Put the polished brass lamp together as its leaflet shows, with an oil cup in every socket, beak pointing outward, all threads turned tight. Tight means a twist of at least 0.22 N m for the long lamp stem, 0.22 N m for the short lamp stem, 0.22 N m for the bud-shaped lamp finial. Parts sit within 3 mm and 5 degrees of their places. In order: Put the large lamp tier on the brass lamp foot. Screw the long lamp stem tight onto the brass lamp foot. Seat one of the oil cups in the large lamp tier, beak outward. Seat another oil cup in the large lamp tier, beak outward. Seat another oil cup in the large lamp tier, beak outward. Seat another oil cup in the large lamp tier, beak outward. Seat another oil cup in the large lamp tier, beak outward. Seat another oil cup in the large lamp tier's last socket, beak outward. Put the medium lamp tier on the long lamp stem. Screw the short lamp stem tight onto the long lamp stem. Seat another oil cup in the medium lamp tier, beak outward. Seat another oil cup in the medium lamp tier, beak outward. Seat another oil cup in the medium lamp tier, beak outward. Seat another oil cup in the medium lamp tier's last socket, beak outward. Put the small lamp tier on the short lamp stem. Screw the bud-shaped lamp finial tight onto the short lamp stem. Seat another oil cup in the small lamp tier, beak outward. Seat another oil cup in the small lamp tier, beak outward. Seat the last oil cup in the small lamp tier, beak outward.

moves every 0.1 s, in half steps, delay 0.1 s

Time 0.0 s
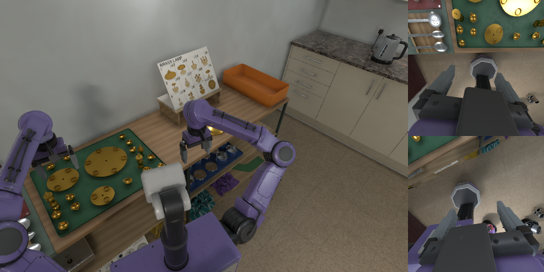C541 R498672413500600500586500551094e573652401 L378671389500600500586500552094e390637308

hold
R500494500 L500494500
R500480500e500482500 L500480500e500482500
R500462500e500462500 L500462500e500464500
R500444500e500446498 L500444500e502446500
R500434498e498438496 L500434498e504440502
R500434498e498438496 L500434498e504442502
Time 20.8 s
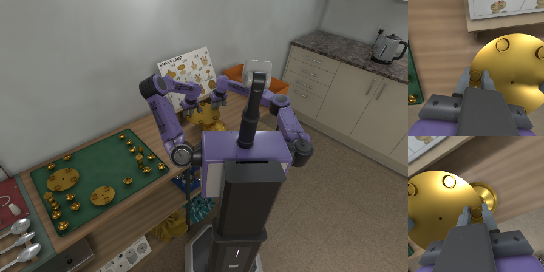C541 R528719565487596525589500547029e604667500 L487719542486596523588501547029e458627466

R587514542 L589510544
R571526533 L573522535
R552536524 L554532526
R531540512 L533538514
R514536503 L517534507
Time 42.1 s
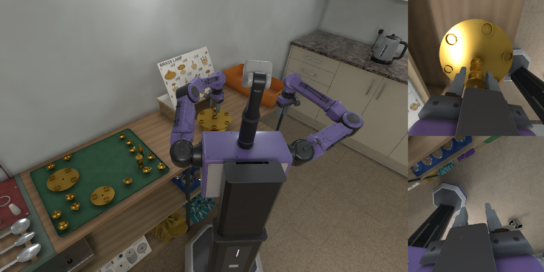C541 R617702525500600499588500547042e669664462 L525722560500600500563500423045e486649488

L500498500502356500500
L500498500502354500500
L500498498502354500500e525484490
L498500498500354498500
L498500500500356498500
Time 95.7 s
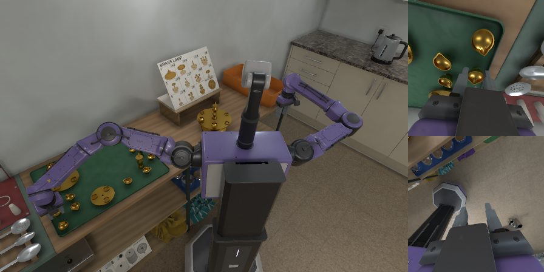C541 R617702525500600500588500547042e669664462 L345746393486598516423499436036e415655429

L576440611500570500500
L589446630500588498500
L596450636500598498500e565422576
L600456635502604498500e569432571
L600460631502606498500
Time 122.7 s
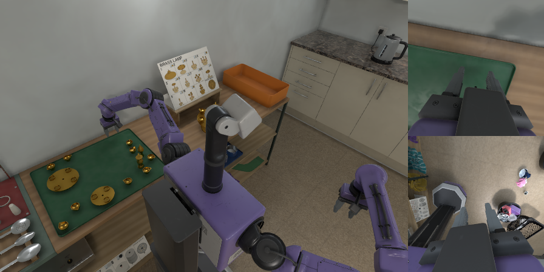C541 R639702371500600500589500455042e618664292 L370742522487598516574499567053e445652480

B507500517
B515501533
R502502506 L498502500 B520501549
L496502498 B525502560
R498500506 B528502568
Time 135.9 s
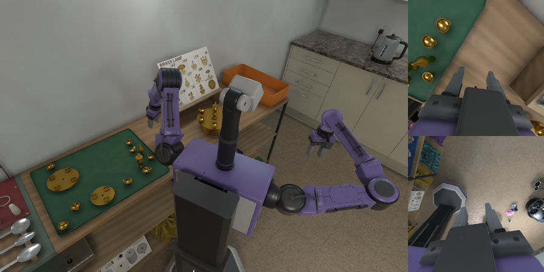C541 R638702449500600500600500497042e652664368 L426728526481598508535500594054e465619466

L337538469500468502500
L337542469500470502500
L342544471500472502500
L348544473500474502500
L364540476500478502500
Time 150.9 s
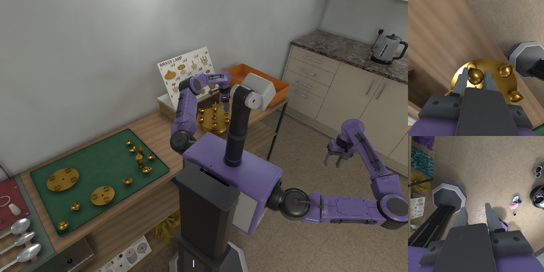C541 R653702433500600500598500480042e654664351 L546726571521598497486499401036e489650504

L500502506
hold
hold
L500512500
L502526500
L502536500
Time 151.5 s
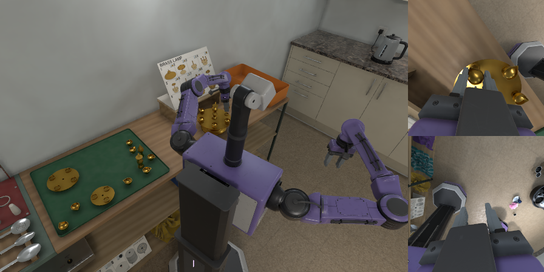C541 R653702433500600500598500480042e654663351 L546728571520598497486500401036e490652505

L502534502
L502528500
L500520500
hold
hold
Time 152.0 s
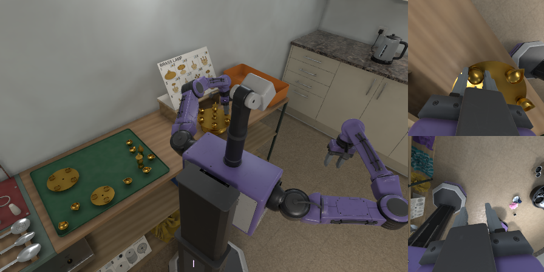C541 R653702433500600500598500480042e654663351 L546732571521598498486501401036e491654506

hold
L500510500
hold
L500508500
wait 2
L500510500
hold
L500508500
hold
L502506500
L500506498
hold
L498506498
L498506500
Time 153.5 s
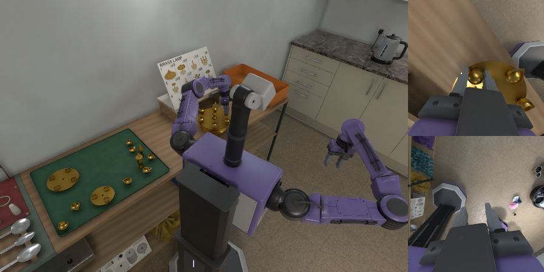C541 R653702433500600500598500480042e654663351 L546732571521598498486500401036e491654506

L498506502
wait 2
L500506502
L502508504
hold
L502506502
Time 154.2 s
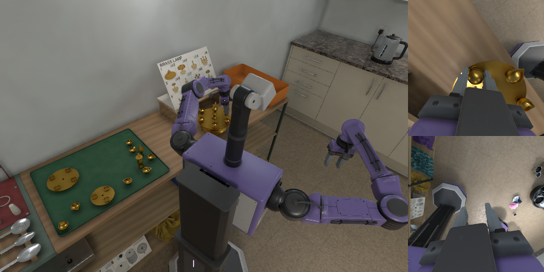C541 R653702433500600500598500480042e654663351 L546732571520598497486500401036e491654506

L502506500
L504506498
L502506496
hold
hold
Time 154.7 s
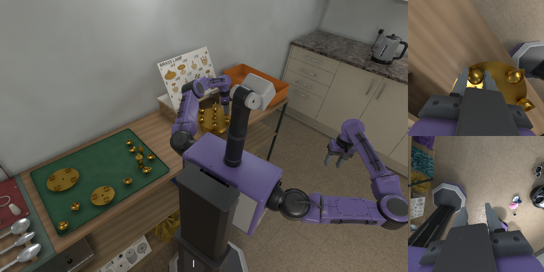C541 R653702433500600500598500480042e654664351 L547732571521598497486500401036e491654506

L498502500
L498502500
L498504500500500498500
L500506500
L500508500
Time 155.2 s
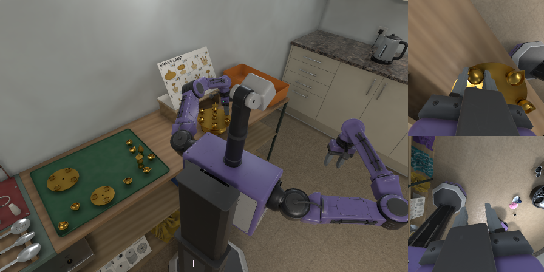C541 R653702433500600500598500480042e654663351 L547733571521598497486500401036e491654506

L500508500500500498500
L500508500502500498500
L500510500
L500512500500500498500
hold
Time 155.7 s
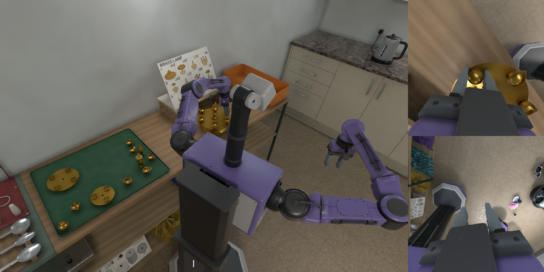C541 R653702433500600500598500480042e654663351 L547734571522597498486501401036e491654506

L500510500
L500508500
hold
L500502502500500500500
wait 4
L500502502500500500510
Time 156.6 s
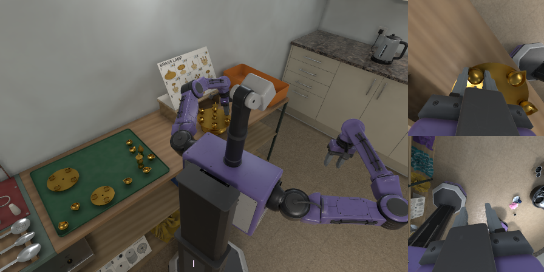C541 R653702433500600500598500480042e654663351 L547734571523597498486501401036e490654506

hold
L500498500
L500494498
L500490498
L500478500
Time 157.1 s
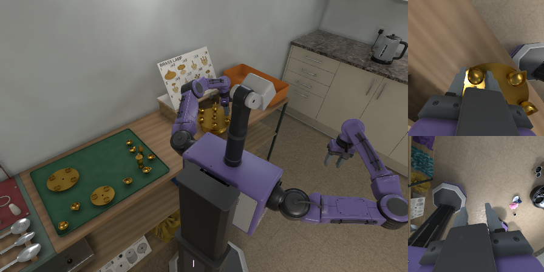C541 R653702433500600500598500480042e654663351 L547733572523597498486501401046e490654506

L500462500498496500503
L500434502498478500500
L498412502498456502503
L494396500498430504500
L486392501498412506500
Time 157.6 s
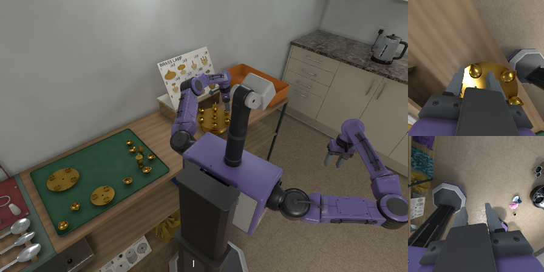C541 R653702433500600500598500480042e654663351 L547723572523597500500500400051e490650504

L472396498498402506500
L458404495498398504500
L439420490496398504500
L423438485496398504503
L410460480494398504500
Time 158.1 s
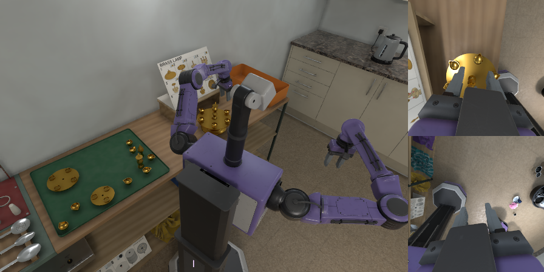C541 R653702433500600500598500480042e654663351 L538702571514598513568500426055e489631493

L406474479494396504500
L404486479494396502500
L404494477494396502500
L402500477492398503500e499470464
L402504475492398501500
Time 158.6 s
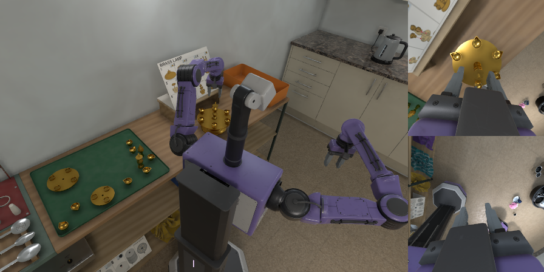C541 R653702433500600500598500480042e654663351 L519699566502599515599499489055e488621483

L400506475492398501500
L400510475494398500500
L400512473494396498500
L398514471496396498500
L396516471496396496500
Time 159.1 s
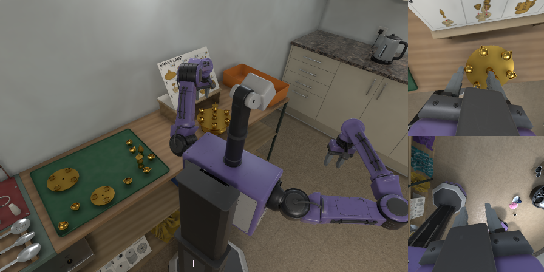C541 R653702433500600500598500480042e654663351 L499701561494599509582499557055e489618478

L392518472496398496500
L386522470496398496500
L379526468496398496500
L373530465498398496500
L367534463498398494500
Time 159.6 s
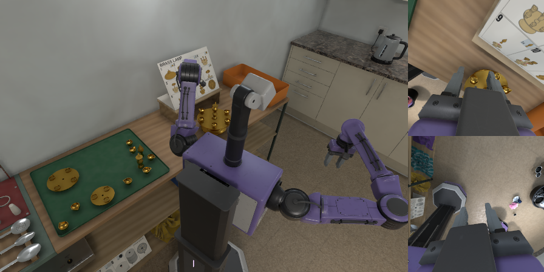C541 R653702433500600500598500480042e654663351 L476705555494600502524500597055e488617477

L357536462500400494500
L351542460500404496500e455510515
L347546461500410496500e447516520
L345548461502418498500
L345552461502428498500
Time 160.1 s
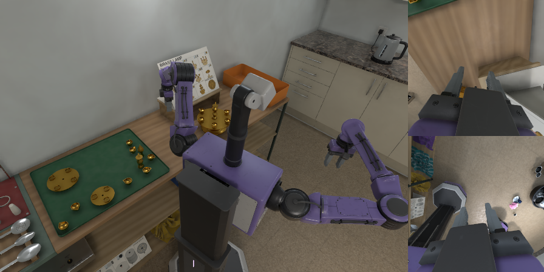C541 R653702433500600500598500480042e654664351 L447713547498600499459500591055e479619480

L345554461502436498500
L347558463502444498500
L347560463502450500500
L347562463502458500500
L349564463502466500500e422564530
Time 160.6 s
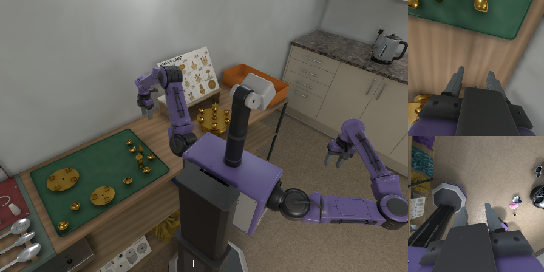C541 R653702433500600500598500480042e654664351 L416725539500600499426500568055e464627485

L351566464502472500500
L357566466502478502500
L374560471500484502500
L394552473500490502500
L422540481
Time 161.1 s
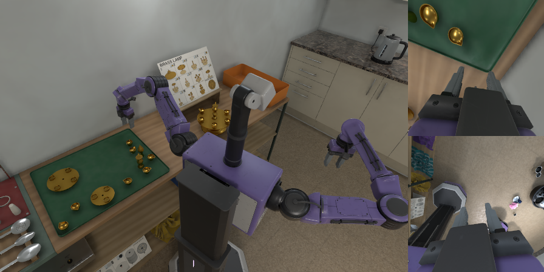C541 R653702433500600500598500480042e654664351 L389737532501600500416501555055e448642489

L447528488e470540504
L472516494
L486506497
hold
hold
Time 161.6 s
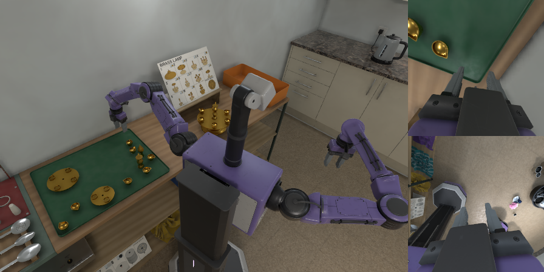C541 R653702433500600500598500480042e654664351 L382741531500600500416500554055e444647489

hold
B500500504
B500500514
B500500529
R498500502 L498502498 B500500544
L496502496 B500500557
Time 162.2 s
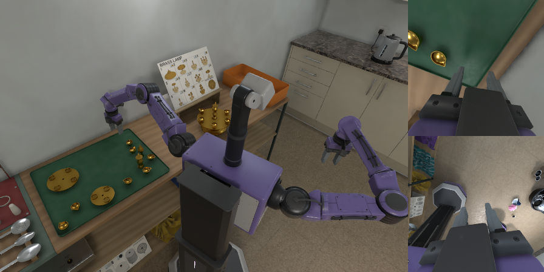C541 R651702440499600500599500486042e655664356 L375741523500600500413500550055e440647486

L496502496500498500500 B500500567
R498500502 B500500573
B500500577
L500500498 B500500577
B499500574
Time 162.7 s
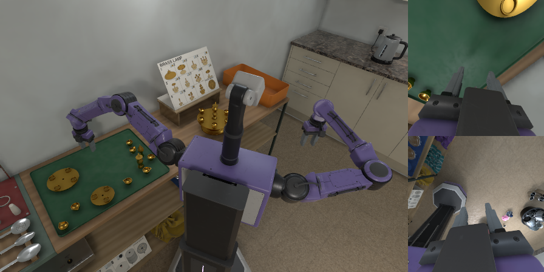C541 R631702473500600499599500513042e658663396 L343741477500600500403500523055e415647458

B499500566
L500498500 B499500557
B500500545
R502500500 L502498504 B500500530
R504500500 B500500514
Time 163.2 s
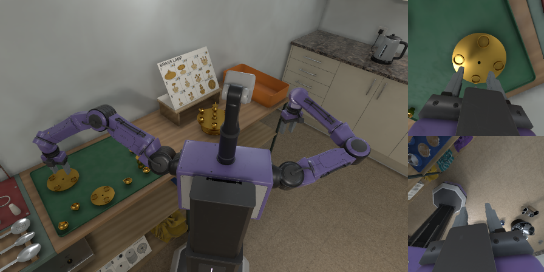C541 R614702491500600499595500531042e655663418 L329741443500600500400500506055e404647439

R504500498 L502498506500502500500
L502498504
hold
hold
hold
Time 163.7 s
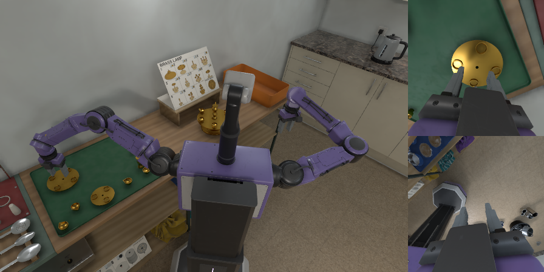C541 R613702492500600500595500532042e654663421 L329741441500600500400500505055e403647436

hold
hold
L496514502500502500500
L494530504500504500500
L492546507500506500500
L494552504
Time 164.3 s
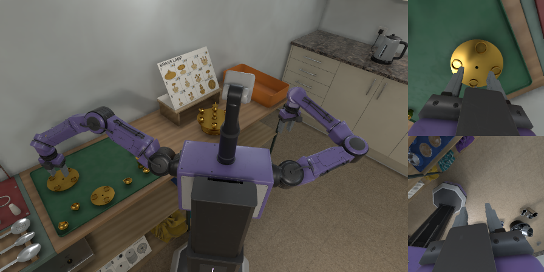C541 R613702492500600500595500532042e654663421 L328743441500600500400500506055e402650436

L496546502
L498534502
L500520500
L500510500500500502525
L500506500
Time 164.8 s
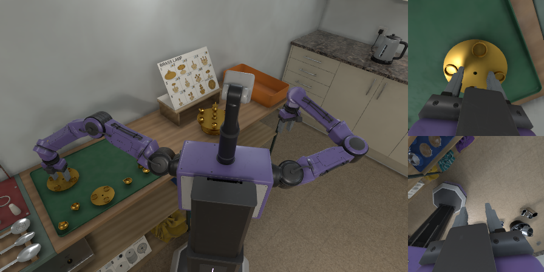C541 R613702492500600500595500532042e654663421 L328751442500600500400500508055e400654435

hold
hold
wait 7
L502486500
L506466504500500498500
L522444521500504498500
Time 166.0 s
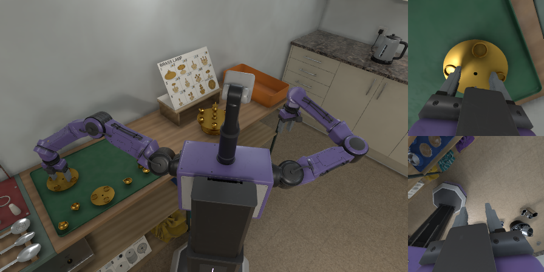C541 R613702492500600500595500532042e654664421 L328751442500600500400500508066e401653436

L541426543500510500500
L571418569500520502500
L595418590500528502500
L610420603500534500500
L618424608500536498500
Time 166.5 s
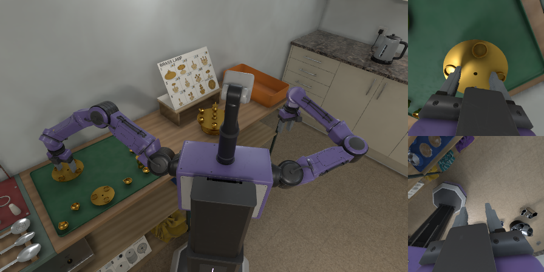C541 R613702492500600500595500532042e654663421 L339738453500600500402500519066e412638442

L624426606500540498500
L628428603502542500500
L631430601502544500500
L635432599500546500500
L637436597500548500500
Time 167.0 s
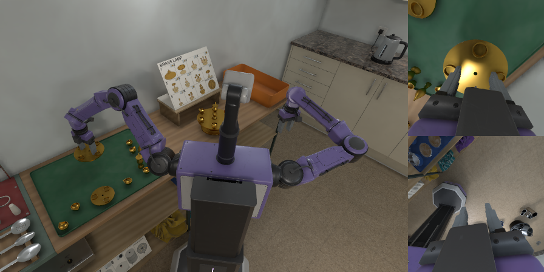C541 R613702492500600499595500532042e654663421 L363725474500600500411500545066e431624447

L639438594500550498500
L643440590500552498500
L644442586500552498500
L648444582500554500500
L650446580500554500500
